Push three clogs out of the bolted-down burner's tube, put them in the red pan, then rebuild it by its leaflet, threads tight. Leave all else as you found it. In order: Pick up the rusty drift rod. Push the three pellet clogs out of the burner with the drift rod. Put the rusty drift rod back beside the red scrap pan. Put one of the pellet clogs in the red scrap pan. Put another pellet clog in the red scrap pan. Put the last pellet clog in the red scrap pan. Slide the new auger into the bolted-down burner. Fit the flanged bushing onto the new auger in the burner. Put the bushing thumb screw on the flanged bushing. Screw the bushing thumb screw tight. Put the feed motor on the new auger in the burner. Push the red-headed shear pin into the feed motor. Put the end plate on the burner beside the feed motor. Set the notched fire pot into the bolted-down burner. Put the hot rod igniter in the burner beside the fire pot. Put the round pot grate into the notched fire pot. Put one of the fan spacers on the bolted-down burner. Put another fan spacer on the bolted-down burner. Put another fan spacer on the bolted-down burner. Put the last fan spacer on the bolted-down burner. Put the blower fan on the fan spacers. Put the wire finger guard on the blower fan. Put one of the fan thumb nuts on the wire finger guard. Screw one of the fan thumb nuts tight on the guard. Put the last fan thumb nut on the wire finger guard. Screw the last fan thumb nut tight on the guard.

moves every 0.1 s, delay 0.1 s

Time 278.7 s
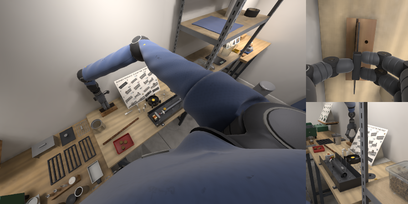C555 R392700380503600497561496421008t500484658i515514660m485514660e488567380 E476555

R524484487500492500500
R531489484500490500500
R532493484500489499500
R533495483500489499500
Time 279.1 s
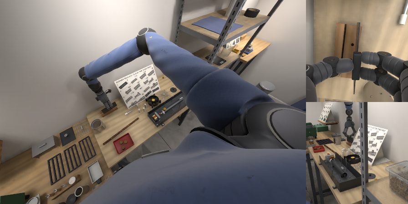C555 R404695374503600498571497430008t500484658i515514660m485514660e498562386 E476555

R532495482499489499500
R532495483499489500500
R532495483499489500500
R532495483500489499500
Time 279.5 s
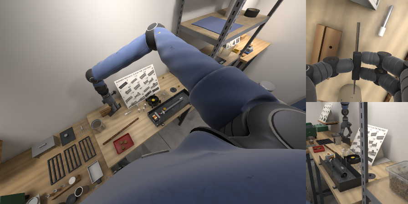C555 R418694367503600498582497443008t500484658i515514660m485514660e509559390 E476555

R533495483500489499500e518492506
R533495483499489499500e520491507
R533494483499489499500e520492506
R533495482499489499500e523495506
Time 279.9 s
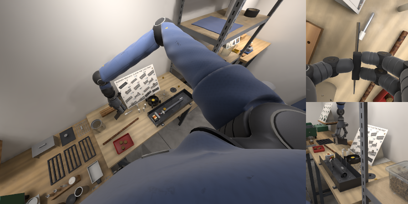C555 R432692360504600499590496457008t500484658i515514660m485514660e518554393 E476555

R532493483500489500500e520492505
R533496482500489499500
R532493483499489500500
R533495483499489499500
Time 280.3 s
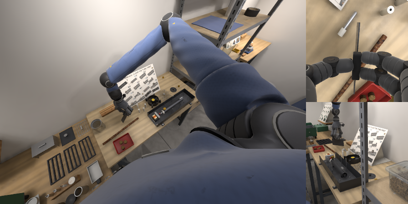C555 R446690354503600499596497472008t500484658i515514660m485514660e527551395 E476555

R534495484500488499500
R538494487500485499500
R544492490499480500500
R550490496499475500500e541484503
